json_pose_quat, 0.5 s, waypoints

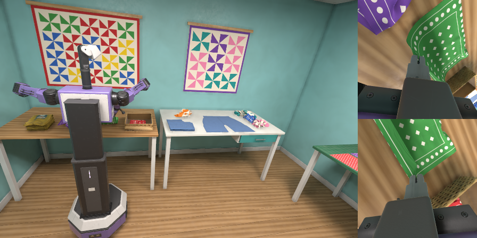R 466 -120 135, 50 27 -83, 85 -36 39, 2. L 480 211 136, 31 -32 -90, 61 -65 44, 2. Base. Camera -1322 -349 881, 89 -24 -39, -22 -97 9
{"right": {"position": [0.466, -0.120, 0.135], "rotation": [0.040, 0.773, 0.562, 0.291], "gripper": 0.002}, "left": {"position": [0.480, 0.211, 0.136], "rotation": [0.211, 0.905, 0.360, 0.087], "gripper": 0.002}, "base": [0.000, 0.000, 0.000]}

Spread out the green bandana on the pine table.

{"right": {"position": [0.404, -0.119, 0.073], "rotation": [0.053, 0.696, 0.669, 0.256], "gripper": 0.000}, "left": {"position": [0.417, 0.213, 0.071], "rotation": [0.210, 0.905, 0.360, 0.086], "gripper": 0.005}}
